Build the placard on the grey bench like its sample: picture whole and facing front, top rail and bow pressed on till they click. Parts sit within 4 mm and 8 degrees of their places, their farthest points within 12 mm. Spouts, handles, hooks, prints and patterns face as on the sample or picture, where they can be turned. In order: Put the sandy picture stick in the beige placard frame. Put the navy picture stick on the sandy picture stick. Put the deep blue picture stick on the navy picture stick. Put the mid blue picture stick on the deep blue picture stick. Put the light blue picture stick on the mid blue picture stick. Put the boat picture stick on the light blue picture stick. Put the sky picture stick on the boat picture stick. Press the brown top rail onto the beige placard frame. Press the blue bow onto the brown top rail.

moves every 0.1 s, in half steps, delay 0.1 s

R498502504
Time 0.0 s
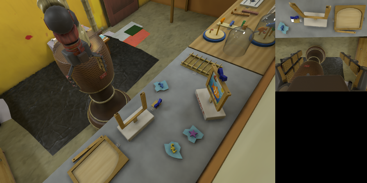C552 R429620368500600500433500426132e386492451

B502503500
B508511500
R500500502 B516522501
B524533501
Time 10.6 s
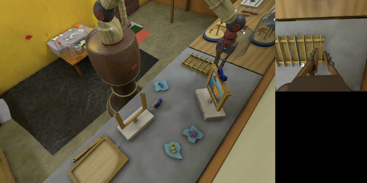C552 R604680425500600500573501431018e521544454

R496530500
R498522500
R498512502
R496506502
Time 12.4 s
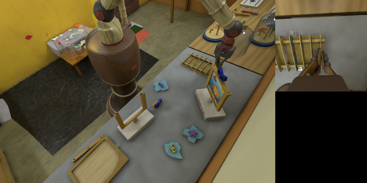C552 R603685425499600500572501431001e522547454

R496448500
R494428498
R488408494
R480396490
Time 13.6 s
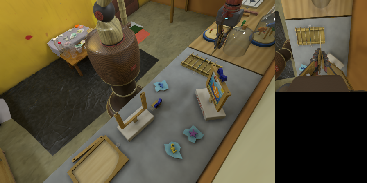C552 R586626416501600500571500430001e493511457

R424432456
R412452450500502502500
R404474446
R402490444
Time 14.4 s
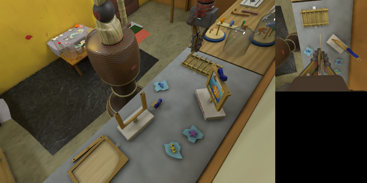C552 R547615393501600501570500428001e468499456

R400508444
R402512444
R402514444500502502500
R402514444
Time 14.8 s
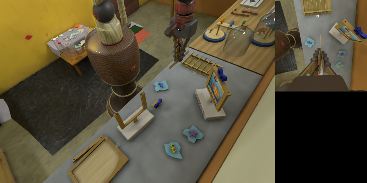C552 R526618381501600500569500427001e459497453

R400514446
R400514444
R402514444498502502500
R402516446
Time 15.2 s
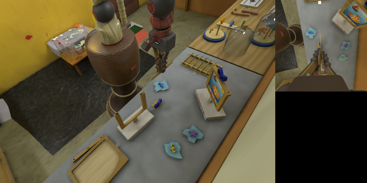C552 R505621369501600501568500427001e453497450

R402516446
R402514444498502500500
R404514444
R406514446500502502500
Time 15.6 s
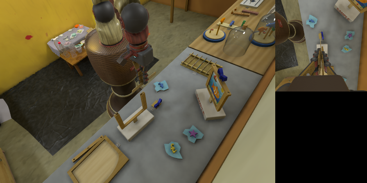C552 R484624357501600500567499426001e447498444

R416514454
R428512462
R448508472
R466504482
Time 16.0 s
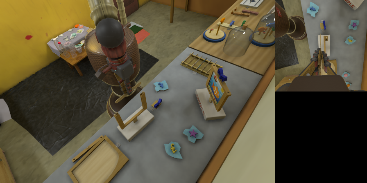C552 R469627348501600501567500426001e443501438

R480502492
R490500498
R494500500
hold
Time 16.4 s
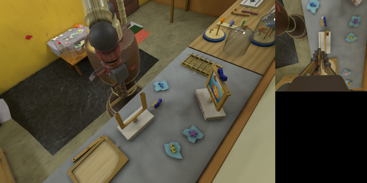C552 R466627347500600500567500426001e442501437

hold
hold
R500498504
hold
R502498508
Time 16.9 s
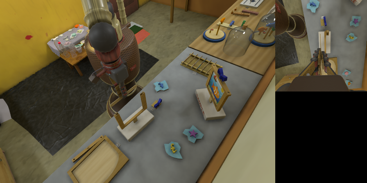C552 R466627347500600500567500426001e442501437

hold
hold
hold
hold
hold
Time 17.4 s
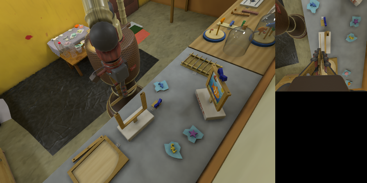C552 R466627347500600500567500426001e442501437

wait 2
R506500496
R512504488500502500500
R520510478
R522518474
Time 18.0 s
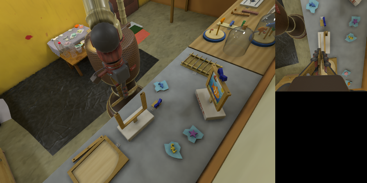C552 R468628345500600501566501425001e444503434

R516524482
R506528496
R500530504
R498532506
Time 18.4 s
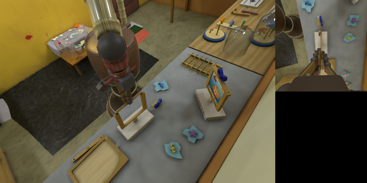C552 R471634341500600501566501425001e445506430

R498538504
R498544502
R498554502
R498562502
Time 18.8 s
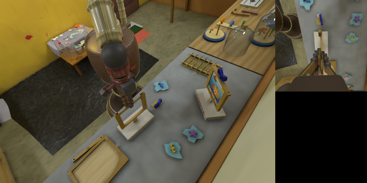C552 R471643341500600501566501425001e446510425

R498566504
R500564504
R500560504
R498556504
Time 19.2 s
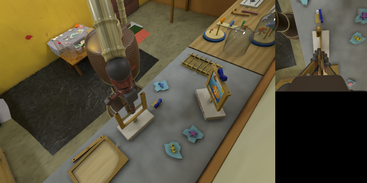C552 R471658341500600501566501425001e448516418

R498542504
R498530504
R500516504
R500508504
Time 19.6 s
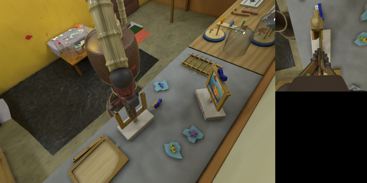C552 R471666342500600501566501425001e449520415

hold
R498502502
hold
hold
R498502504500500500512
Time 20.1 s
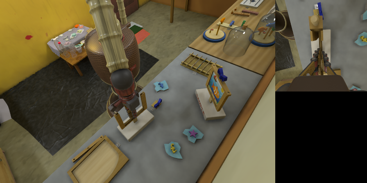C552 R471667341500600500566500425001e449520415

hold
hold
hold
hold
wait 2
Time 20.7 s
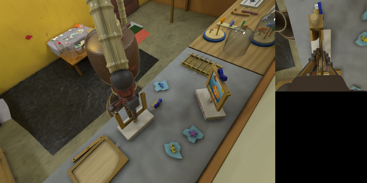C552 R471667341500600501566501425018e449520415

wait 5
R498498502
hold
hold
hold
R500488502
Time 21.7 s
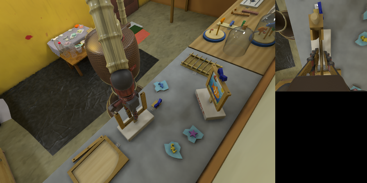C552 R471667341500600501566501425018e449520415

R500472502
R498444502
R498422504
R498404504
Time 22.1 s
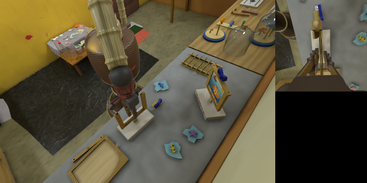C552 R471659341500600500566500425018e448515420

R500394504
R504394506
R508402514500500500500
R522424532
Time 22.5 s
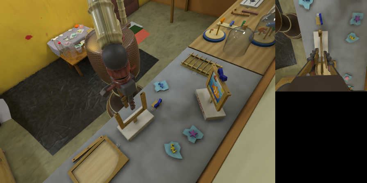C552 R471636342500600500566500425018e445505431

R538448552
R552474572
R562492584502498500500
R566502588
